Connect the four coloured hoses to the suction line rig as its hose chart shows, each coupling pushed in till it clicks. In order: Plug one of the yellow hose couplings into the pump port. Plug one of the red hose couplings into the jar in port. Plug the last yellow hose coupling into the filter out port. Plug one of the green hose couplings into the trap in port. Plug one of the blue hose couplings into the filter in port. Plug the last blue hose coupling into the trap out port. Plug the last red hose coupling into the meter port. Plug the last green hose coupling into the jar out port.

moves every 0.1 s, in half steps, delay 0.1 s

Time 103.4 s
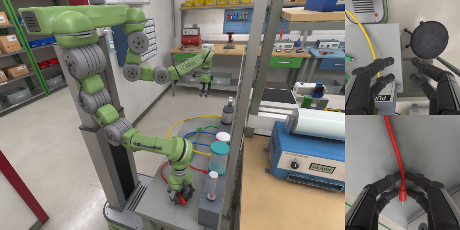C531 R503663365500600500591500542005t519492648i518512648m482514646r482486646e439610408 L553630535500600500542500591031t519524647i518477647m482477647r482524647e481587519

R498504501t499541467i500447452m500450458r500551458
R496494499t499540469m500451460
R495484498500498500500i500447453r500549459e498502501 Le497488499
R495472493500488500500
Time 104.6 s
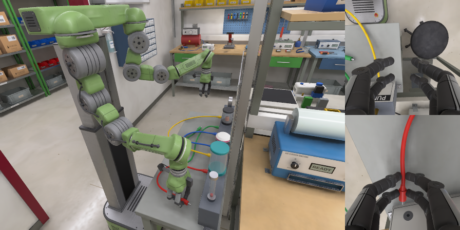C531 R502656358500600500552500586003t519493647i518512647m482512645r482488645e441607405 L553630535500600500542500591031t519524647i518477647m482477647r482524647e480586519

R509498488500472500500
R512498492500484500500
R513498493
R506500498499498498500
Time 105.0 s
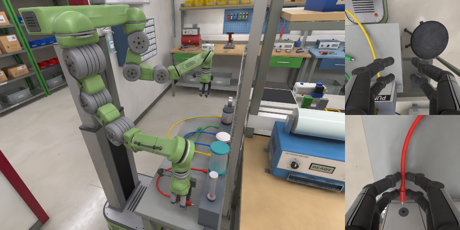C531 R504656356500600500536500593003t519493647i518512647m482512645r482488645e443605402 L553630535500600500542500591031t519524647i518477647m482477647r482524647e480586519

hold
hold
R497498499
R499498498500498500500
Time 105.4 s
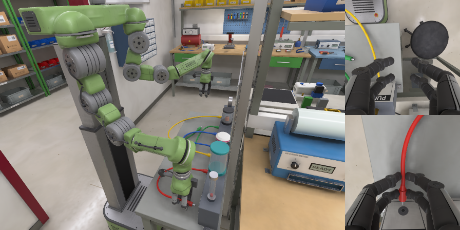C531 R505656355501600500536500593003t519493647i518512647m482512645r482488645e444605402 L553630535500600500542500591031t519524647i518477647m482477647r482524647e480586519

R503498497500494500500
R509498495500490500500
R511498494500492500500
R513498493
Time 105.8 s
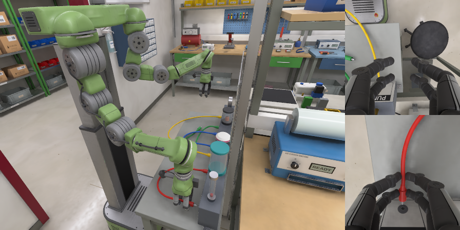C531 R506656354500600500531500595003t519493647i518512647m482512645r482488645e445604401 L553630535500600500542500591031t519524647i518477647m482477647r482524647e480586519

R513498495500498500500
R513498495
R513498495
R511498494
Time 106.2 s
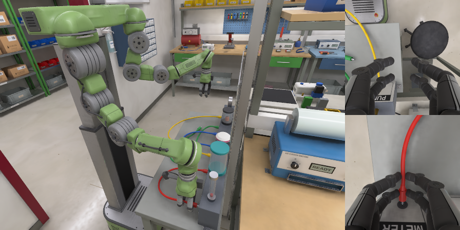C531 R509656353500600500530500595003t519493647i518512647m482512645r482488645e448603399 L553630535500600500542500591031t519524647i518477647m482477647r482524647e480586519

R507498495
hold
hold
hold
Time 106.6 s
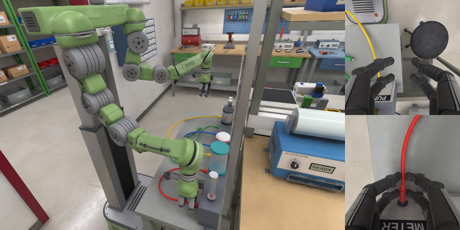C531 R510656353500600500530500595003t519493647i518512647m482512645r482488645e449603399 L553630535500600500542500591031t519524647i518477647m482477647r482524647e480586519

R508498497
R513496493
R514496493
R518494491
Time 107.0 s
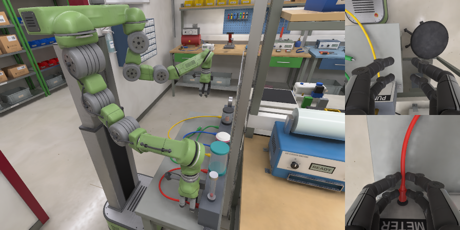C531 R511656353500600500530500595003t519493647i518512647m482512645r482488645e450602398 L553630535500600500542500591031t519524647i518477647m482477647r482524647e480586519

R522494490
R524494490
R518496491
hold
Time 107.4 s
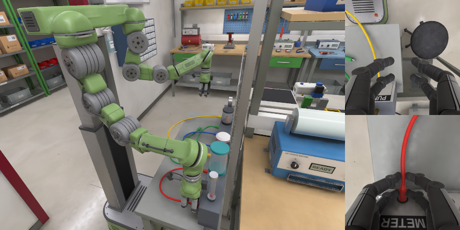C531 R512656352499600501530500595003t519493647i518512647m482513645r482488645e452602397 L552630536500600500542500591031t519524647i518477647m482477647r482524647e480586519

hold
hold
R509496495
R501496497
R497498499
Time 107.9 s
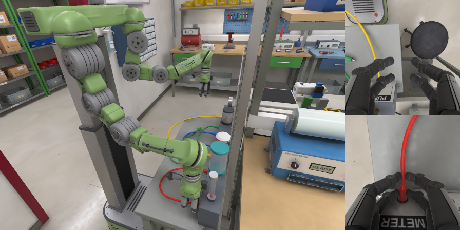C531 R512656352500600500530500595003t519493647i518512647m482512645r482488645e451602398 L553630536500600500542500591031t519524647i518477647m482477647r482524647e480586519

R496498501 L502500499
R494498502
hold
hold
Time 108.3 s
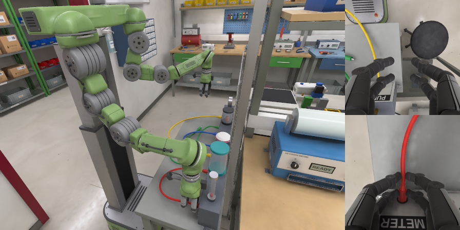C531 R512656352500600500530500595003t519493647i518512647m482512645r482487645e450602398 L554630535500600500542500591031t519524647i518477647m482477647r482524647e480586519

hold
hold
R498498501t499536474i500451460m500455466r500545465 L498498505
Rt499518488i500470482m500473485r500527485 L499498509
Rt499494498i500499497m500500499r500500499 L502498518
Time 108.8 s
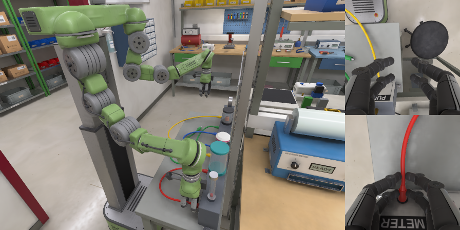C531 R512656352500600500530500595003t519493647i518512647m482512645r482487645e450602398 L553630536500600500542500591031t519524647i518477647m482477647r482524647e480586520

Rt499485500i500512500m500511501r500490501 L503500527
R494488502t499484501i500515501m500512502r500489501 L506498534
R490474508t500489501i500513501m500511502r500489501 L507498538
R491454522500496500500t500497500i500504500m500504500r500496500 L508498542
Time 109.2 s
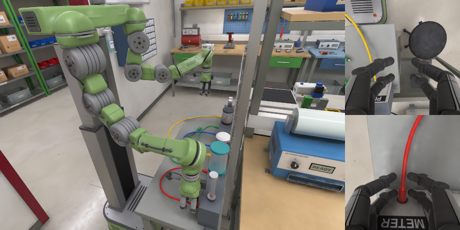C531 R512655353500600500530500595025t518479647i518520646m482520646r482480646e450602398 L554630540499600500542501591031t519524647i518477647m482477647r482524647e482585521

R494444544500490500500t500501500m500500499 L507500544
R506446572500482500500m500499500r500502500 L508498542
R517460598501474502500i500499500m500499500 L508498540
R524478610501470502500 L505500532
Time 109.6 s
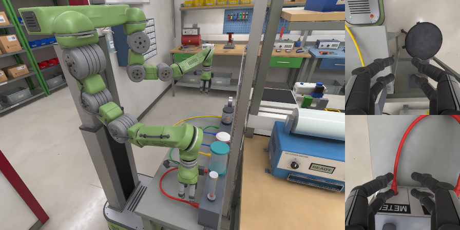C531 R511645361501600500524500597032t518477647i518524646m482524646r482476646e448601402 L556630549499600500542500591031t519524647i518477647m482477647r482524647e486584525

R525492614500470500500 L505498526
R521498614502470499500 L502498516
R521498614503470501500 L501496510
R518500612503470501500 L497498503
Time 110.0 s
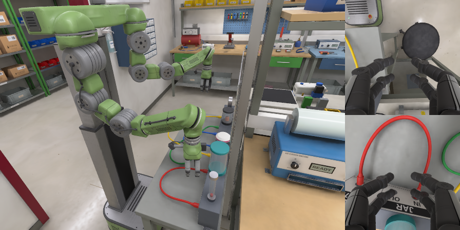C531 R516642384500600499503501600031t518477647i518524646m482523646r482477647e447601411 L558630555499600500542501591031t519524647i518477647m482477647r482524647e488583527

R520500612502470499500
R521500614502470499500
R521498614502470499500
R521498614502470499500
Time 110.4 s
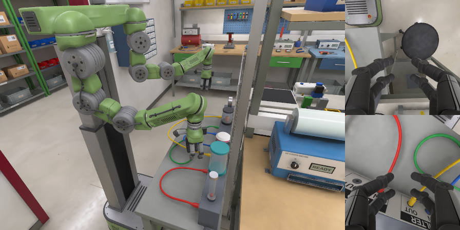C531 R521642407500600499482501598031t518477647i518524646m482523646r482477647e447601418 L558630555500600500542500591031t519524647i518477647m482477647r482524647e488583527

R520498612502470499500
R520500612502470499500
R520498612502470499500 L497498499
R520498612502470499500
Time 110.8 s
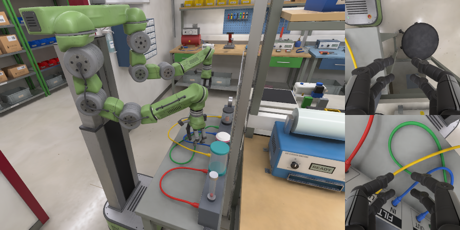C531 R526642431500600499461501592031t518477647i518524646m482523646r482477647e451600425 L558630555500600500542500591031t519524647i518477647m482477647r482524647e488584527

R520498612502470499500
R520500612502470499500
R520504612502472499500
R519516608502472499500
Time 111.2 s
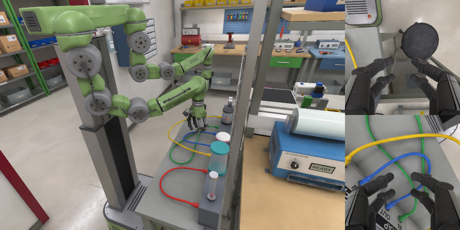C531 R531643457499600499440500580031t518477647i518524646m482523646r482477647e460597436 L558630555500600500542500591031t519524647i518477647m482477647r482524647e488584527

R517530598501472497500
R513538578501476497500
R510540558502482499500
R506532534502490499500
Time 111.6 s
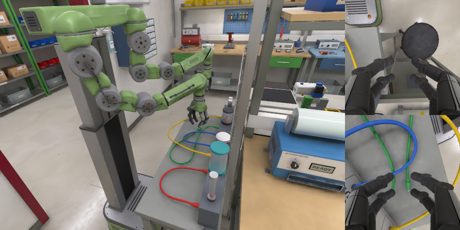C531 R534648475499600499428501569031t518477647i518524646m482523646r482477647e465596443 L558630555500600500542500591031t519524647i518477647m482477647r482524647e488584527

R502520518501494497500
R500510506
hold
hold
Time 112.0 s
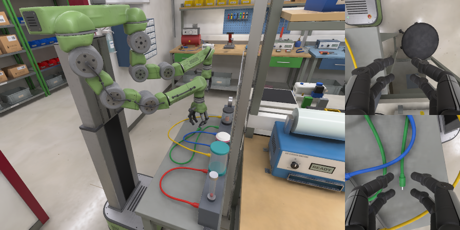C531 R535653480500600499424501565031t518477647i518524646m482523646r482477647e466596446 L558630555500600500542500591031t519524647i518477647m482477647r482524647e488584527

hold
hold
hold
R496498495
hold
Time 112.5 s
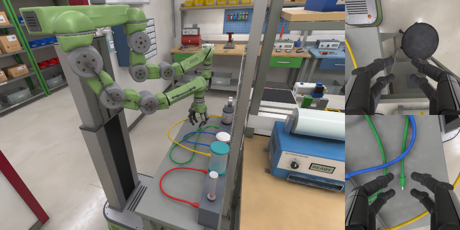C531 R535653480500600499424501565031t518477647i518524646m482523646r482477647e466596446 L558630555500600500542500591031t519524647i518477647m482477647r482524647e488583527

hold
hold
R497506499t500503500i500498500m500498500r500502500
R498516501502502499500t500504499i500495499m500495499r500506499
R496528501503504501500t500513495i500483494m500483494r500518494
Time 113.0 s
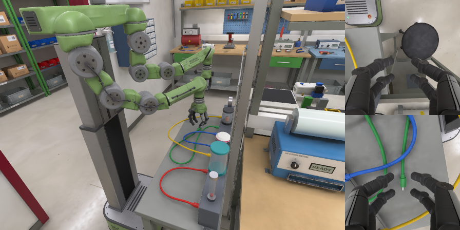C531 R535653480500600499424501565030t518478647i518523646m482523646r482477647e466596445 L558630555500600500542500591031t519524647i518477647m482477647r482524647e488583527

R496534501t500503499i500497499m500497499r500503499
R496536499502502499500t500497502i500504502m500504502r500495502
R497528499r500491503
R497520499t500496501i500504502
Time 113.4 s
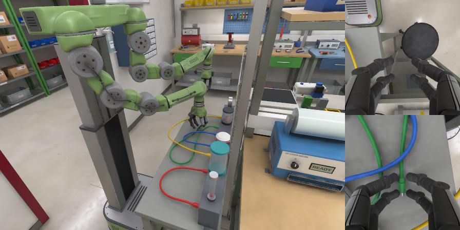C531 R535660480499600500425499566017t518483645i518517645m482516645r482484645e466598445 L558630555500600500542500591031t519524647i518477647m482477647r482524647e488583527

R497510499
R497504499
R497500497
R492502490
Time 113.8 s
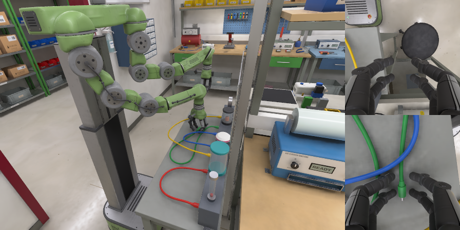C531 R535663480500600501425500567025t518479647i518521647m482520647r482480646e466599445 L558630555500600500542500591031t519524647i518477647m482477647r482524647e488583527

R490502482
R491502486
hold
hold
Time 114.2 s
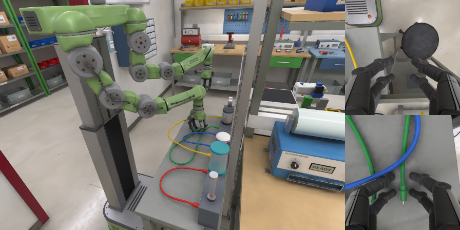C531 R534664478500600501425500567025t518479646i518520647m482520647r482480646e464600444 L558630555500600500542500591031t519524647i518477647m482477647r482524647e488583527

Rr500499501
Rt500503500i500497500m500497500r500502500
Rt500505500i500495500m500495500r500505500
Rm500495500r500505500
Rt500505500i500495500m500495500r500505500
Rt500505500i500495500m500495500r500505500
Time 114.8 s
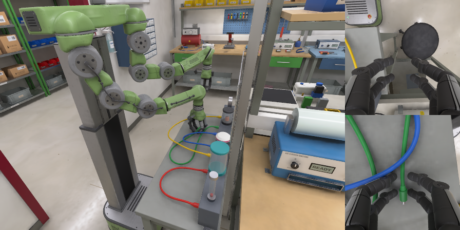C531 R534664478500600501425500567017t518483646i518517647m482517647r482483647e464600444 L558630555500600500542500591031t519524647i518477647m482477647r482524647e488583527

Rt500505500i500495500m500498500r500505500
R497502497t500505500i500495500m500500499r500500499
Rt500505500i500495500m500500499r500499499
Rt500505500i500495500r500499500
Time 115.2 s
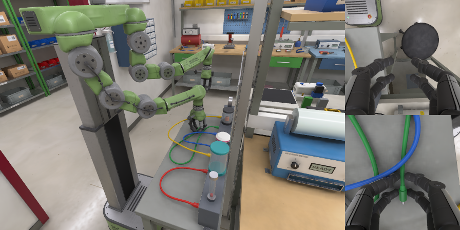C531 R534664478500600501425500567006t518489647i518511647m482516647r482485647e464600444 L558630555500600500542500591031t519524647i518477647m482477647r482524647e488583527

Rt500506500i500494500
Rt500504499i500493499
Rt500511495i500485494m500488496r500512496
Rt500526484i500464477m500466482r500534481
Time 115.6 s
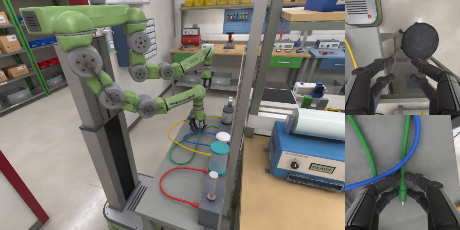C531 R534663478500600501425500567004t518491648i518511648m482516646r482484647e464600444 L558630555500600500542500591031t519524647i518477647m482477647r482524647e488583527

Rt500538472i500450457m500452464r500548463
R497502497t500540469i500448452m500450459r500550458
R495496498
R490488501r500548459
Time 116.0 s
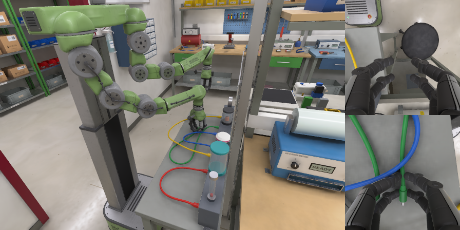C531 R534663478500600501425500567002t518492647i518510647m482514646r482488645e464600444 L558630555500600500542500591031t519524647i518477647m482477647r482524647e488584527

R477476506500502500500r500548460
R461466509500504500500
R440466510500514500500
R426466507500524500500
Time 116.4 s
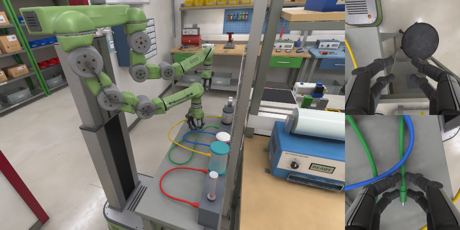C531 R530660479500600501426499568002t518492647i518510647m482514646r482488645e461601443 L558630555500600500542500591031t519524647i518477647m482477647r482524647e488583527

R424466482500538500500
R433464454500546500500
R451468428499550503500
R466470414499552503500
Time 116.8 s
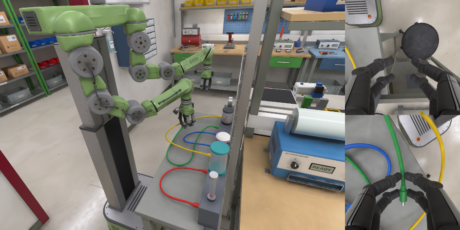C531 R516652476501600501444500583002t518492647i518510647m482514646r482488645e449605438 L558630555500600500542500591031t519524647i518477647m482477647r482524647e488583527

R474472407499554503500
R476474407499554503500
R478478406499552503500
R480482405498552501500
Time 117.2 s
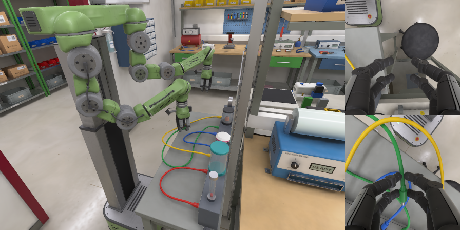C531 R510647458501600501478499598002t518492647i518510647m482514646r482488645e441607430 L558630555500600500542500591031t519524647i518477647m482477647r482524647e488583527

R481488403498552501500
R482494400498552501500
R486498401498548501500
R487502403498542501500
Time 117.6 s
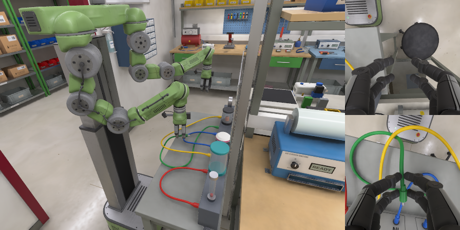C531 R506644439501600501515499599002t518492647i518510647m482514646r482488645e434607425 L558630555500600500542500591031t519524647i518477647m482477647r482524647e488583527

R489502402498528501500
R487502403
R487502403500504500500
R487502403
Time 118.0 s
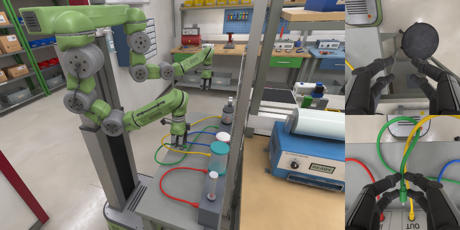C531 R504644419501600501535499594002t518492647i518510647m482514646r482488645e431607421 L558630555500600500542500591031t519524647i518477647m482477647r482524647e488583527

R492506403
R497512406
R506522409
R516530414
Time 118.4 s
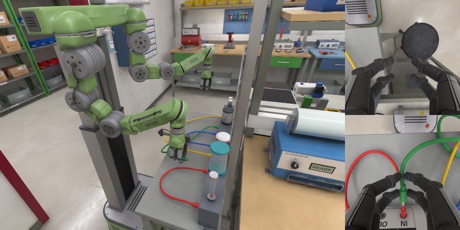C531 R503646399501600501536499593002t518492647i518510647m482514646r482488645e432607418 L558630555500600500542500591031t519524647i518477647m482477647r482524647e488583527

R525536426
R532538440
R533530455
R529518469
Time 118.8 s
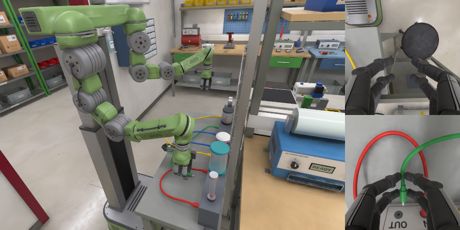C531 R508653384500600501536499593002t518492647i518510647m482514646r482488645e439609413 L558630555500600500542500591031t519524647i518477647m482477647r482524647e488584527

R522508479
R516504490
hold
hold
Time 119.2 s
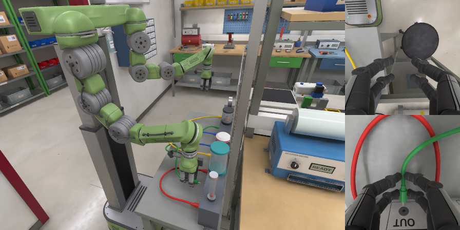C531 R514656379500600501536499593002t518492647i518510647m482514646r482488645e444608410 L558630555500600500542500591031t519524647i518477647m482477647r482524647e488584527

hold
hold
hold
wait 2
R502500495501496502500
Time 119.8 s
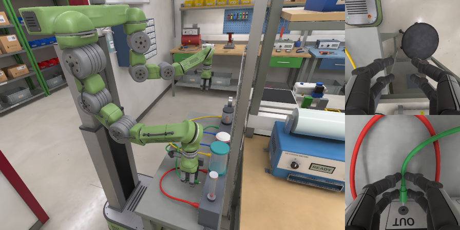C531 R514656379501600500536499593002t518492647i518510647m482514646r482488645e444609410 L558630555500600500542500591031t519524647i518477647m482477647r482524647e488583527

R508500493501492504500
R512498492501492504500
R510498492
R510498492
